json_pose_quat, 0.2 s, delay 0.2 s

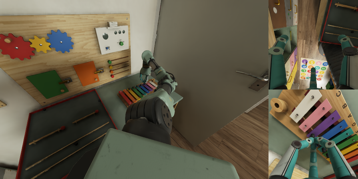R 134 -769 87, 0 0 -100, 37 93 0, 0, tips 0 -5 147, 6 5 147, -7 5 147. L 577 117 291, 0 0 -100, 0 -100 0, 142, tips 0 82 147, 71 -41 147, -71 -41 147. Base. Head -75 41. Camera 46 -84 590, 20 -72 -66, -96 -27 0
{"right": {"position": [0.134, -0.769, 0.087], "rotation": [0.001, 0.190, 0.982, 0.000], "gripper": 0.000, "thumb": [0.000, -0.005, 0.147], "index": [0.006, 0.005, 0.147], "middle": [-0.007, 0.005, 0.147]}, "left": {"position": [0.577, 0.117, 0.291], "rotation": [0.001, -1.000, 0.000, 0.001], "gripper": 0.142, "thumb": [0.000, 0.082, 0.147], "index": [0.071, -0.041, 0.147], "middle": [-0.071, -0.041, 0.147]}, "base": [0.000, 0.000, 0.000], "head": [-1.301, 0.723]}

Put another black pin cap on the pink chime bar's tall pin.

{"right": {"position": [0.145, -0.760, 0.100], "rotation": [0.001, 0.207, 0.978, 0.000], "thumb": [0.000, -0.002, 0.144], "index": [0.001, 0.001, 0.144], "middle": [-0.004, 0.002, 0.144]}, "head": [-1.299, 0.724]}
